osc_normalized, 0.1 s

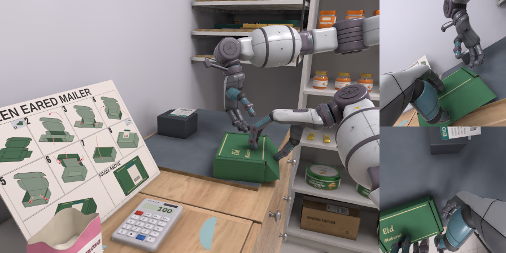R 716 -130 116, -71 51 -48, 29 -41 -86, 51, tips 22 22 153, 30 94 154, 6 94 154. L 623 -6 75, 43 10 -90, -88 -18 -44, 52, tips 21 -22 153, 30 -94 155, 6 -96 155. Base. Camera 466 859 422, 40 -86 -31, -90 -43 1

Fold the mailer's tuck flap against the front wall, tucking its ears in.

[0.037, 0.005, 0.032, 0.043, -0.063, 0.081, 0.14, 0.000, 0.000, 0.000, 0.000, 0.000, 0.000, 0.000, 0.000, 0.000, -0.001, 0.001, -0.003, 0.001, -0.022, 0.003, 0.13, 0.007, 0.000, -0.003, 0.000, 0.000, 0.000, 0.000, 0.000, 0.000, 0.000, 0.000, 0.000]
